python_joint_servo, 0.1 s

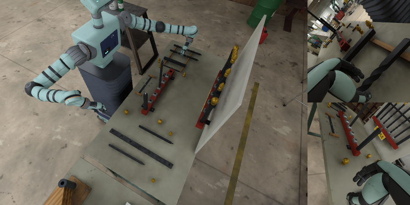R joints -32 69 44 127 119 -82 1, 300 -418 142, 0 -1 -100, 82 58 -1, 24, tips 13 21 105, 20 57 106, 5 58 105. L joints 53 52 -12 32 129 -129 -64, 508 473 29, 0 0 -100, 1 100 0, 29, tips 13 -18 104, 20 -60 106, 6 -61 105. Torso joints 265. Base. Camera 798 -710 1015, -23 49 -84, 88 47 4
right.servo_j([-0.564, 1.201, 0.769, 2.219, 2.086, -1.424, 0.015])
right.gripper.move(0.024)
right.move_thumb(0.013, 0.021, 0.105)
right.move_index(0.020, 0.057, 0.106)
right.move_middle(0.005, 0.058, 0.105)
left.servo_j([0.924, 0.911, -0.209, 0.550, 2.249, -2.247, -1.119])
left.gripper.move(0.029)
left.move_thumb(0.013, -0.018, 0.104)
left.move_index(0.020, -0.060, 0.106)
left.move_middle(0.006, -0.061, 0.105)
torso.move(0.265)
base.move(0.000, 0.000, 0.000)

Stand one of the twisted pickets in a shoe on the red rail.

right.servo_j([-0.564, 1.200, 0.770, 2.219, 2.086, -1.424, 0.015])
left.servo_j([0.929, 0.900, -0.210, 0.523, 2.225, -2.230, -1.151])
left.gripper.move(0.024)
left.move_thumb(0.013, -0.019, 0.104)
left.move_index(0.020, -0.059, 0.106)
left.move_middle(0.006, -0.060, 0.105)
